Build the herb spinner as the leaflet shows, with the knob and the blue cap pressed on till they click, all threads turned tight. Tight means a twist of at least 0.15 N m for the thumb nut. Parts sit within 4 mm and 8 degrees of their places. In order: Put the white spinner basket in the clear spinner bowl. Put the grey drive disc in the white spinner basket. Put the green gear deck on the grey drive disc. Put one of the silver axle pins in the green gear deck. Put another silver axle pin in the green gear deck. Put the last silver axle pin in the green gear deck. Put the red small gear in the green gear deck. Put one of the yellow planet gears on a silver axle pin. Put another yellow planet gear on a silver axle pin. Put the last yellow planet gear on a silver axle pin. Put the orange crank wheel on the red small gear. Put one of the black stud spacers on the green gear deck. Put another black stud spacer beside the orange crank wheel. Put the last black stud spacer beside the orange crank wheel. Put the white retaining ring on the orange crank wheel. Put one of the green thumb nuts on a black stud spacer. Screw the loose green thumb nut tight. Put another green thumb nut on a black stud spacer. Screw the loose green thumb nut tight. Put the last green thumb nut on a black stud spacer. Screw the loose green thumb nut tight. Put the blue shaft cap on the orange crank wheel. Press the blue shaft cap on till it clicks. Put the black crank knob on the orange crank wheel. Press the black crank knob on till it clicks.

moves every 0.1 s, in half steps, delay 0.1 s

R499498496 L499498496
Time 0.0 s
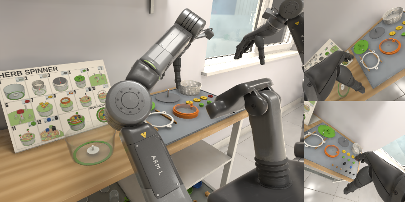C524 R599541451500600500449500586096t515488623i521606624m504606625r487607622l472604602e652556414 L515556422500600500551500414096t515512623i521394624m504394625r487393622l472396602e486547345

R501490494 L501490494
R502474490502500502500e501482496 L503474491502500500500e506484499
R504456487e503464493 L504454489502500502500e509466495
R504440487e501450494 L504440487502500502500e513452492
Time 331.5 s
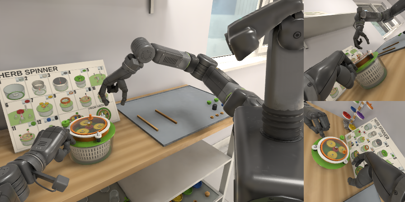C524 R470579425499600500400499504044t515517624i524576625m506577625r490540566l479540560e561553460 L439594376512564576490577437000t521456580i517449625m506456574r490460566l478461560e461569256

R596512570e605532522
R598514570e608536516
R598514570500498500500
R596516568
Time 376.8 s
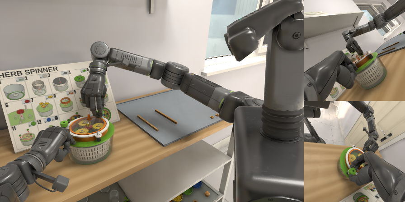C524 R452585414500600500489500401019t515528624i524562626m506561626r490540566l478539559e524556441 L439594375512564576490577437000t521456580i517449625m506456574r490460566l478461560e461569256

R502498502500600500500t504531488i497483494m499486493e579486554
R502496500500610502500t505530488i497483494r500500497l501501497
R502496500500612502500i497482494r500500497e572460531
R502496498500608502500t506528489l500500498
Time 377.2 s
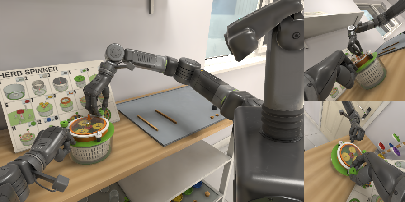C524 R452585415501600500425501433015t513531624i524561626m506560625r490540562l479540556e542552453 L439594376512564576490577437000t521456580i517449625m506456574r490460566l478461560e461569256

R502496498500600502500t507529488r500500497l500500498e532448499
R502498498500596502500 Li500500499
R502498498500598500500t508522492i496487495m499490496r500501497l500501498
R500496498500594500500l500501498e479450467
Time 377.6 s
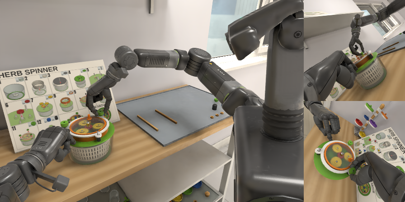C524 R452585415500600500400500496015t512531624i525560626m506561625r490540559l479540554e546542451 L439594376512564576489577437000t521456580i517449625m506456574r490460566l478461560e462569256

R500496498500580500500t509525490i496485494m499488494r500501498l500501498 L502508500
R500496498500568502500t509529489i497484494m500487494l500501498
R500496498500562500500t509530488r499501499
R500498498500560500500e466474463
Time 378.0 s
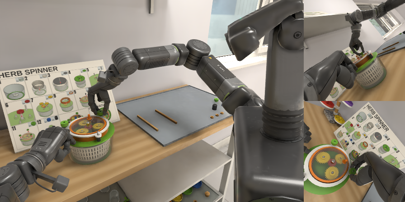C524 R452585415500600500412499548015t512530624i524560626m506560625r490542557l478542551e541535445 L439594376512564576490577437000t521456580i517449625m506456574r490460566l478461560e462570256

R500498498500560500500t510530487i497484493r500501499
R502496498500562500500
R502498498500562498500e460478454
R502498498498554498500t513530488m498486493 Li501502499
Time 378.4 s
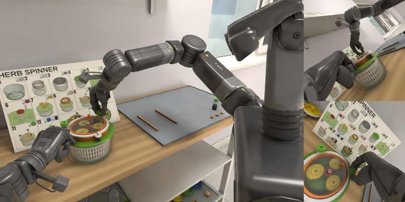C524 R452585415499600500435499576015t510530624i524559625m507561625r490542556l478542551e536532439 L439594375512564576490577437000t521456580i517449625m506456574r490460566l478461560e461570256

R500496498500536500500
R500498500500522500500t516531487i497485494
R502498500500516500500 Li500502499
R502498500498516498500 Li500502499
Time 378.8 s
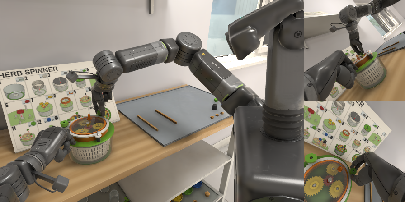C524 R452585415500600501458499591015t509530623i523559625m505561625r490543556l478542551e530529433 L439594375512564576490577437000t521456580i517449626m506456574r490460566l478461560e462569256

R502496500500516498500 Li500502499
R500496500500512500500t517531487 Li500502499
hold
hold
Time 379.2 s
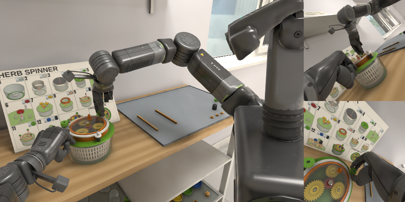C524 R452585415500600500466500594015t509530623i523559625m505561625r490543556l478542551e529529431 L439594375512564576490577437000t521456580i517449625m506456574r490460566l478461560e462569256

Rt518531487 Li500503499
hold
R502498500500500500500t519532486
hold
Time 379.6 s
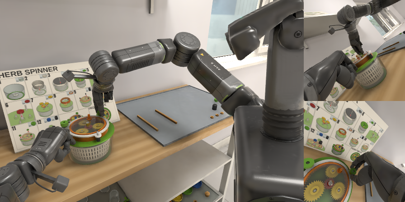C524 R452585415500600500466500594015t511530624i523559625m505561625r490543556l478542551e529529431 L439594375512564576490577437000t521456580i517449625m506456574r490460566l478461560e462569256

hold
Rt506529487
Rt491514494i499489496m501489495
R502498500 Li500502499
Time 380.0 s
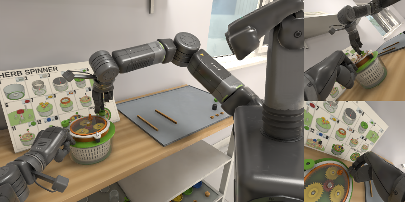C524 R452585415500600500466500594000t529548617i522553623m505553621r490543556l478542551e529529432 L439594375512564576490577437000t521456580i517450625m506456574r490460566l478461560e462569256

R502498498t491512495i498487495m500493497
Rt492513494i497487495m499493497
Rt493513493
R501498496500498500500t495511493i498487495
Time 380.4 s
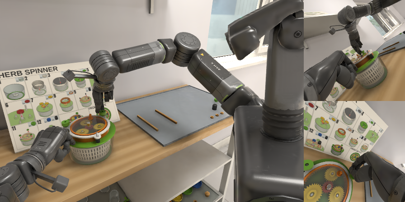C524 R452585416500600500466500594000t526548619i521554625m506549621r490543556l478542551e529529432 L439594375512564576490577437000t521456580i517450625m506456574r490460566l478461560e462569256

R501498494500494500500t494502498i500494498m500501500r500499502l500499501 Li500501499
R501498492500488500500t491484503i501510501m500514503r500498506l501498505
R501498494500484500500t490472505i502520502m501522504l500499506 L502506502i500500499
R501498496500484500500t492474504i502520502m500520503l501498507 Li500501499
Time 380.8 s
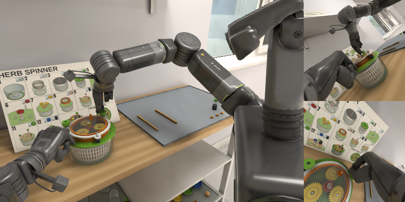C524 R452585415500600500462499592002t521541619i521559625m506558623r490541560l479540554e530530433 L439594376512564576489577437000t521456580i517449625m506456574r490460566l478461560e462569256

R504500497500486500500t494478503i502511500m500511501r500500502 L502506500
R504500499500490500500t496488501m500503500r500500502
Rt499497501r500500502l500500501
Rt501503500i500499500r500500502
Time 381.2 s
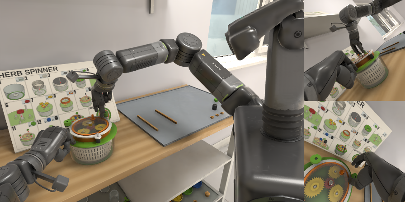C524 R452585415500600500454499589042t514516623i524574626m506573625r490540563l479539559e531530434 L439594376512564576489577437000t521456580i517449625m506456574r490460566l478461560e462569256

Rt501505500r500500502
hold
hold
Rt500503501i500499499
Rt500503501
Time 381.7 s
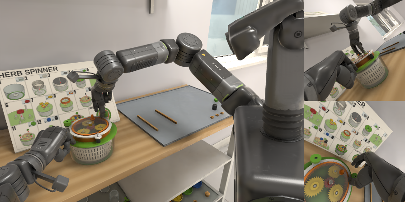C524 R452585415500600500454500589038t515519624i524573626m507573625r490540565l479539560e531530434 L439594376512564576489577437000t521456580i517449625m506456574r490460566l478461560e462569256

Rt500504501
hold
L502506500
hold
hold
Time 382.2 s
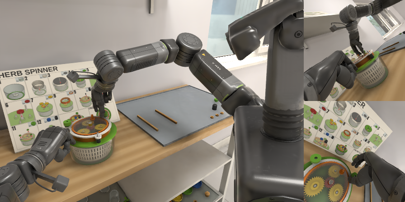C524 R452585414500600500454500589036t515521625i524572625m507573625r490540565l479539560e531530434 L439594376512564576489577437000t521456580i517449625m506456574r490460566l478461560e462569257

R502490502t500502499
R502480502500498500500
R502470500500492500500t499502499
R502470500500484500500
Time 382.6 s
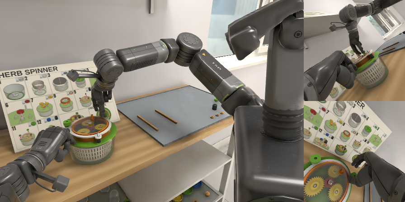C524 R452584415500600500453500588036t516521625i524572625m507573625r490540565l479539560e532530434 L439594376512564576489577437000t521456580i517449625m506456574r490460566l478461560e462569256

R502478500500472500500t499500500
R500488500500464500500t500499500
R500494500500460500500e526506524
R502496500500460500500t500499500
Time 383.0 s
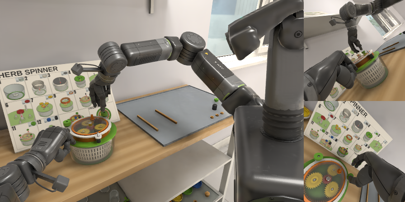C524 R452579415500600501436500577035t515522624i524572625m507573625r490540565l479539560e536530438 L439594376512564576489577437000t521456580i517449625m506456574r490460566l478461560e462569256

R502496500500460500500
R502496500500460502500 Li500502499
R502498500498460500500
R502498500498460500500
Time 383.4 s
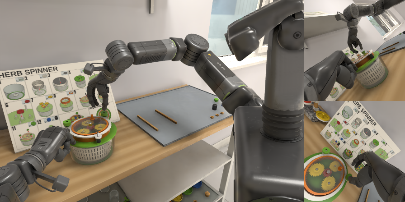C524 R452579415500600501420500559036t515522624i524572625m507573625r490540565l479539560e540532442 L439594376512564576489577437000t521456580i517449625m506456574r490460566l478461560e461569256

R502498500500460500500e520516521
R502498500500460500500
R502496500500460500500
R500496500500460500500
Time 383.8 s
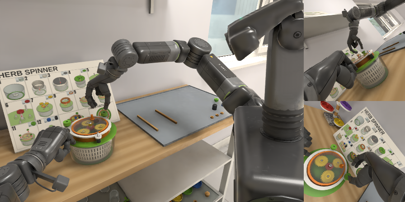C524 R452579415500600500406500534036t515522624i524572625m507573625r490540565l479539560e544535447 L439594376512564576489577437000t521456580i517449625m506456574r490460566l478461560e462569256

R500498500500460500500
R502498500500460500500
R502498500500460502500e510516513
R502498500500460502500
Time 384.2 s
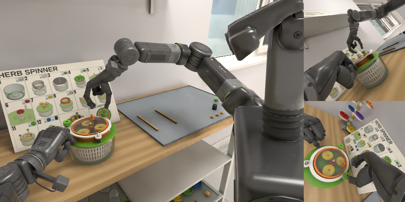C524 R452579415500600500400500503036t515522624i524572625m507573625r490540565l479539560e546541450 L439594376512564576489577437000t521456580i517449625m506456574r490460566l478461560e462569256

R502498500500462500500
R502498500500466500500
R500496498500474500500
R500498498500482500500
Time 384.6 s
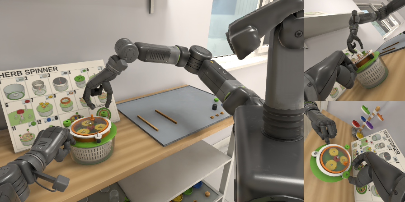C524 R452578415500600500402500478036t515522624i524572625m507573625r490540565l479539560e546544452 L439594376512564576489577437000t521456580i517450625m506456574r490460566l478461560e462569256

hold
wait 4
Li500501499
hold
hold
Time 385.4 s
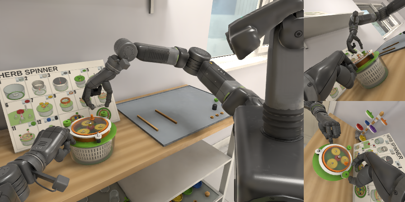C524 R452578415500600500404500473036t515522624i524572625m507573625r490540565l479539560e546544452 L439594376512564576489577437000t521456580i517450625m506456574r490460566l478461560e462569256

R504498497500494500500
R508500497500484500500
R512502496500476500500
R512502496500472500500
R513502494500472500500
